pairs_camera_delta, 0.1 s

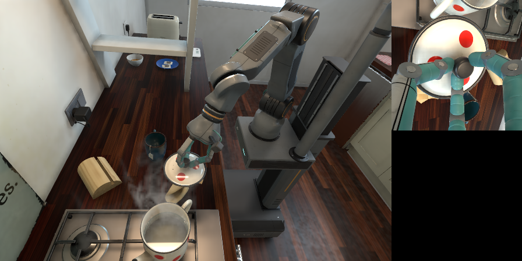R -22 91 597, -42 83 36, -89 -46 3, 18, tips 0 -11 145, 22 13 146, -12 8 145. Camera 1604, 9 -72 -69

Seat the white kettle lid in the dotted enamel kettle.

position x=+3 y=+43 z=-51 rotation rx=+0.0 ry=-3.1 rz=-3.3 grip=+1 thumb thumb_x=+0 thumb_y=+22 thumb_z=-14 index index_x=-38 index_y=-19 index_z=-28 middle middle_x=+35 middle_y=-15 middle_z=-28
